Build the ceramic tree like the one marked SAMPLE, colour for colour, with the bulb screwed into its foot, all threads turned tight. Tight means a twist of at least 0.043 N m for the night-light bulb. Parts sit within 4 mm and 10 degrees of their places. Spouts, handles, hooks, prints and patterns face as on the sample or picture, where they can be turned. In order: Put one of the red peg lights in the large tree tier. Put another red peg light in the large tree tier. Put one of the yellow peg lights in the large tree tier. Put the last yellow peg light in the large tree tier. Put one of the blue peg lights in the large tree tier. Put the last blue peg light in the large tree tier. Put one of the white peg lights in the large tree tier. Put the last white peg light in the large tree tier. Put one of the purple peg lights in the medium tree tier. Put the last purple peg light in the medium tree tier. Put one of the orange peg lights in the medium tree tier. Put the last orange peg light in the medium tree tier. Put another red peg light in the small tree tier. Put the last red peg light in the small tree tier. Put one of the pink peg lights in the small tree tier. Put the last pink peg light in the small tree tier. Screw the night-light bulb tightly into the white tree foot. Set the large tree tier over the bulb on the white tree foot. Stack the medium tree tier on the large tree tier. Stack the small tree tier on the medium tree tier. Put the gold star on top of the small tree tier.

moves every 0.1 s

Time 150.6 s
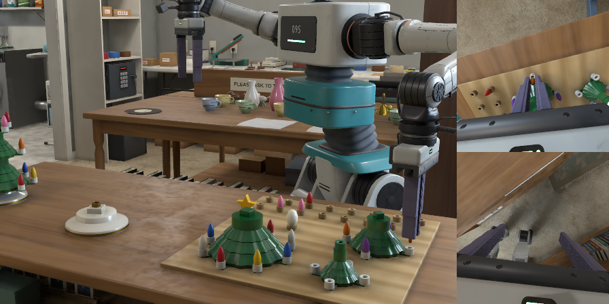C513 R467543683500600500462500593128e474487758 L580598506500600500445500417012e632510556

L500514501
L500509500
L500505500500500500516
L500502500
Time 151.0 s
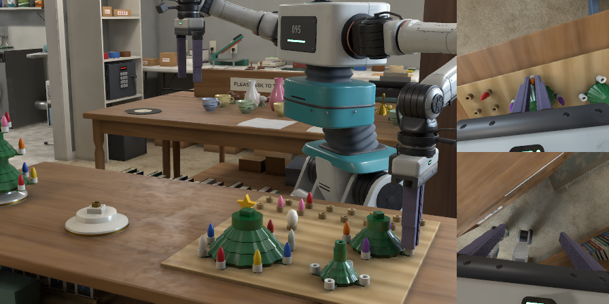C513 R467543683500600500462500593128e474487758 L580602506500600500445500416012e631510555

hold
hold
L500498500
L500490500
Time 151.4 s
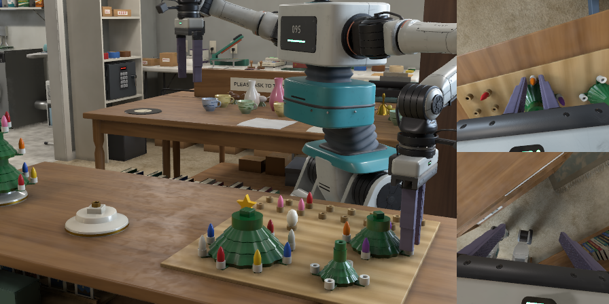C513 R467543683500600500462500593128e474487758 L580602506500600500445500416028e631510555

L500480502
L504474510498500497500
L509472520496499493500
L514480533493498489500e518496514
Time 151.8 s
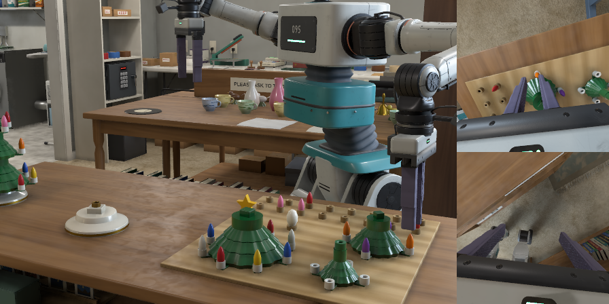C513 R467543683500600500462500593128e474487758 L582592511505600497445500416028e636508559

L518492542491498486500e515494513
L519502546491498485500e510494509
L519507545492498485500
L514511533494499489500
